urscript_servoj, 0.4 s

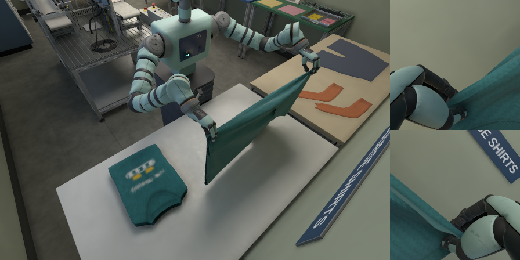R joints 51 53 -7 94 68 -90 48, 620 -350 401, 38 0 -92, 92 0 38, 0, tips 14 35 103, 18 47 105, 4 48 105. L joints 56 46 -14 97 62 -96 59, 626 266 400, 39 0 -92, -92 0 -39, 1, tips 13 -36 103, 17 -49 105, 4 -49 105. Torso joints 315. Base. Camera 884 -634 928, -48 39 -78, 63 78 0
servoj([0.8900, 0.9223, -0.1144, 1.6374, 1.1903, -1.5733, 0.8319]) # right
rq_move(255) # right
set_thumb([0.014, 0.035, 0.103]) # right
set_index([0.018, 0.047, 0.105]) # right
set_middle([0.004, 0.048, 0.105]) # right
servoj([0.9844, 0.8000, -0.2446, 1.7008, 1.0895, -1.6799, 1.0359]) # left
rq_move(253) # left
set_thumb([0.013, -0.036, 0.103]) # left
set_index([0.017, -0.049, 0.105]) # left
set_middle([0.004, -0.049, 0.105]) # left
set_torso([0.315])
set_base([0.000, 0.000, 0.0000])

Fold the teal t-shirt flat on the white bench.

servoj([1.0491, 0.8902, -0.1279, 1.4769, 1.1260, -1.4785, 0.7305]) # right
set_thumb([0.017, 0.061, 0.089]) # right
set_index([0.017, 0.029, 0.095]) # right
set_middle([0.004, 0.038, 0.100]) # right
servoj([1.1324, 0.7727, -0.2518, 1.5398, 1.0175, -1.5796, 0.9373]) # left
rq_move(255) # left
set_thumb([0.016, -0.061, 0.089]) # left
set_index([0.016, -0.030, 0.095]) # left
set_middle([0.003, -0.039, 0.100]) # left
